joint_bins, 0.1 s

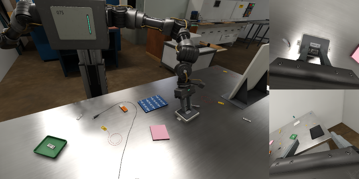R joints -43 49 61 142 -51 -11 -86, 384 -464 238, 89 21 -39, 15 -97 -17, 110. L joints 71 73 -90 92 -53 -23 -51, 523 591 41, 38 19 -90, 44 -90 0, 35. Torso joints 786. Base. Camera 952 232 497, -80 13 -59, 13 99 3

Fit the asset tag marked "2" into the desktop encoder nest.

128 128 128 128 128 128 128 255 129 128 129 129 126 128 128 67 128 128 128 128
